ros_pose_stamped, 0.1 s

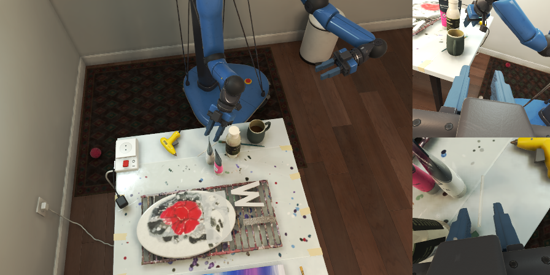R 352 -561 802, 0 -64 -77, -100 1 0, 35. L 567 -132 927, -55 -80 -25, -83 56 1, 33. Camera 772 -1049 1886, -34 37 -86, 78 62 -5
right_pose: {position: {x: 0.3520, y: -0.5612, z: 0.8022}, orientation: {x: 0.662, y: -0.667, z: 0.241, w: 0.242}}
right_gripper: {position: 0.0351}
left_pose: {position: {x: 0.5671, y: -0.1321, z: 0.9266}, orientation: {x: 0.370, y: -0.698, z: 0.284, w: 0.543}}
left_gripper: {position: 0.0330}

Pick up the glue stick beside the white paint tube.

right_pose: {position: {x: 0.3517, y: -0.5611, z: 0.8019}, orientation: {x: 0.661, y: -0.668, z: 0.241, w: 0.242}}
left_pose: {position: {x: 0.5665, y: -0.1320, z: 0.9264}, orientation: {x: 0.370, y: -0.698, z: 0.285, w: 0.543}}
